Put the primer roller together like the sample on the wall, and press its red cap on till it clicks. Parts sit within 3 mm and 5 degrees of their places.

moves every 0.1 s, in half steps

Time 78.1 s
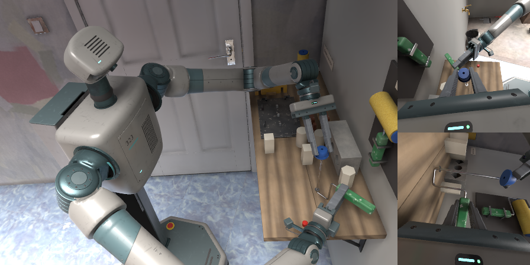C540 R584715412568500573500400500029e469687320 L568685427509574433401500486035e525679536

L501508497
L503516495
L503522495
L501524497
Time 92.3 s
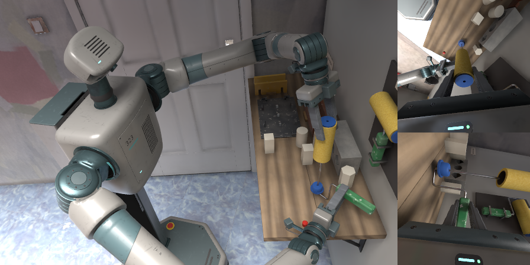C540 R584715412568500573500400500029e470686320 L570665427520595476578500562053e538636519

L497604499
L498616501
L496620501
L496610501
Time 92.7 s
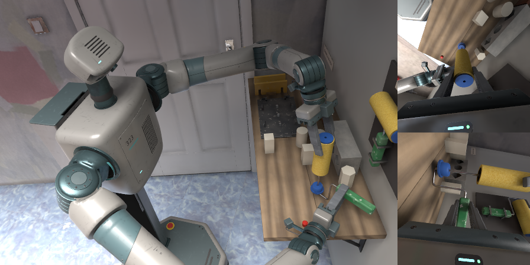C540 R584715412568500573500400500029e470686320 L570683427520595476578499562053e538646521

L496596501
L496572501
L496550501
L498536501
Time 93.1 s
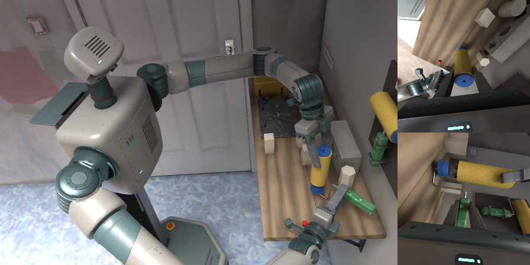C540 R584715412568500573500400500029e470686320 L570696427520595476578499562053e537653523

L498530501
L498530501
L498528501
L496528501
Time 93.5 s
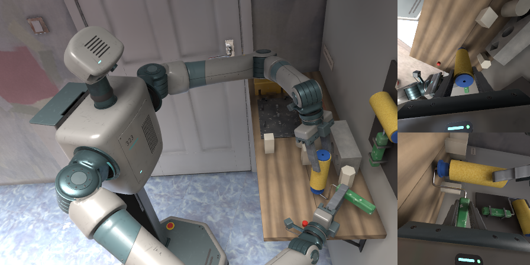C540 R584715412568500573500400500029e470686320 L570700427520595476578499562053e536656524

L496528499
L496528499
L498528501
L498520501
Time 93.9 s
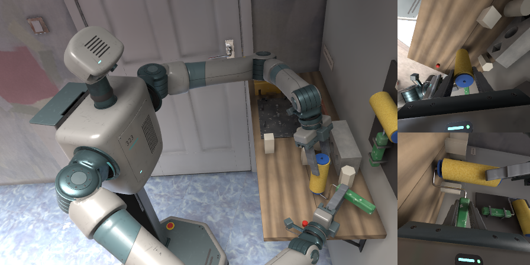C540 R584715412568500573500400500029e470686320 L570705427520595476578499562053e535659524

hold
hold
hold
hold
L497500499499500498517
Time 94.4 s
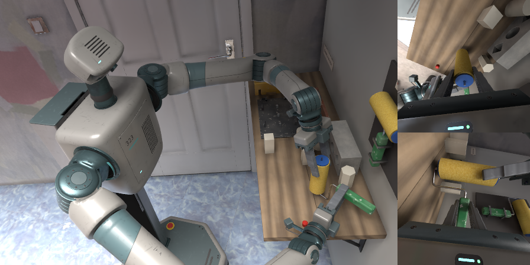C540 R584715412568500573500400500029e470686320 L570707427520595476578499562053e535659524

hold
hold
L498500501500500500500
L498482501
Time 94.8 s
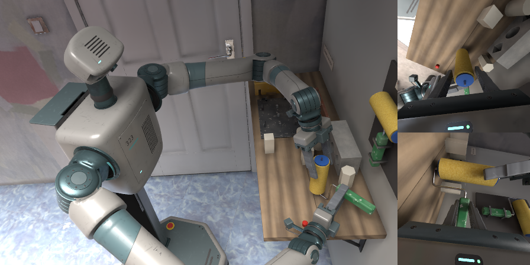C540 R584715412568500573500400500029e470686320 L570707427521595476578499562070e535659524

L498450501
L494418494
L487396485503500501500
L474418464506500505500
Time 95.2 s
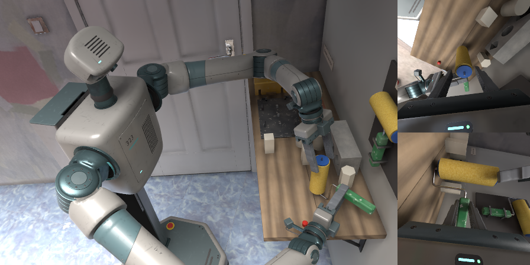C540 R584715412568500573500400500029e470686320 L569696427520595476578499562070e537654523

L459472442508500506500
L447532424509500510500e517500413
L443572417509498510500
L443588417509498510500
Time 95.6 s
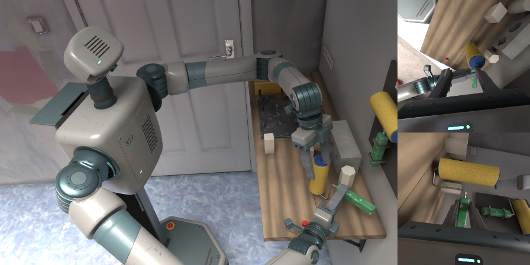C540 R584716411568500573500400500029e470687320 L563695417517597481578499563071e539651511

L438606415509500510500
R502494512496500501490 L437634411507502515464
R505492517496498501490 L444662413504502520500
R506504500500500500490 L519496513498500501512
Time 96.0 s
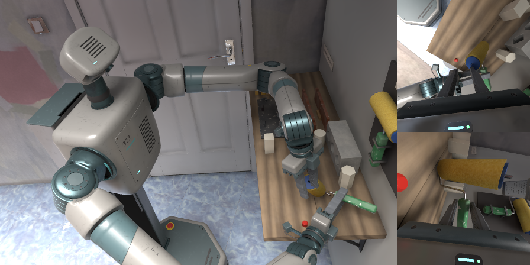C540 R583718410569499573499400500041e469688321 L552707403515598491577494564034e540656493

R500498492503500503490
R490508487501502502490
R489496499500500500490
R499502496501500502490
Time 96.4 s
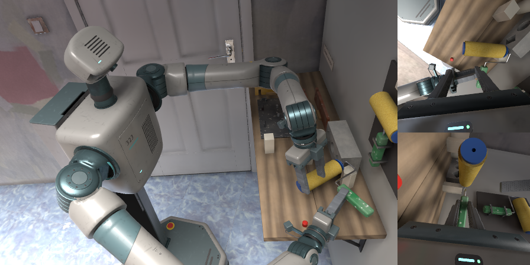C540 R583717410569499573500400499024e469688320 L557698409519597488576493564069e540651499

hold
hold
R497498503502500499492 L497500503
hold
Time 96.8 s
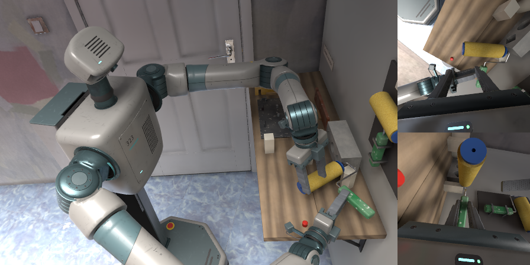C540 R584718409569500573501400499023e469687320 L558698408519598488576493564069e540651499

hold
hold
hold
hold
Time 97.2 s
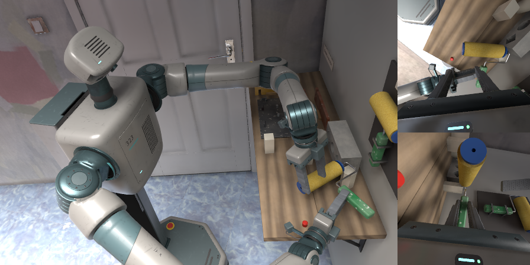C540 R584718409569499573500400498023e469688320 L557698408519598488576493564069e540651499

L475492499490504507485
L451482498479510513500
L429474499469514520500
L418470498463516524500
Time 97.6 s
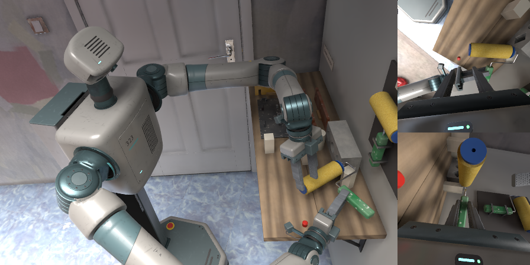C540 R584718409569499573500400498023e469688320 L550695408511597476580506560054e540653504

L413472498460514527500
R496496499 L415474497459512530500
R491478497 L420482498459506530500
R484458495500502500500 L426488498457502530500
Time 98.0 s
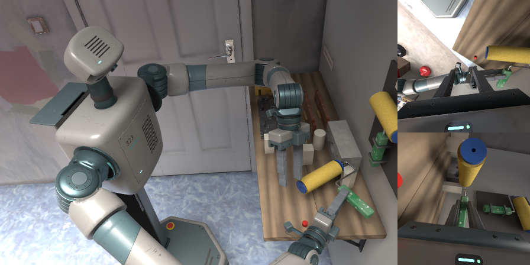C540 R583717409569499573500400498023e469687319 L539691407496590458580528552054e537660516

R479448488502506508500 L434496497456496528500
R475450481503510516500 L442506497456490528500
R473464475506514527500 L455514497458484528500
R473476468509518535500 L466522498460478527500
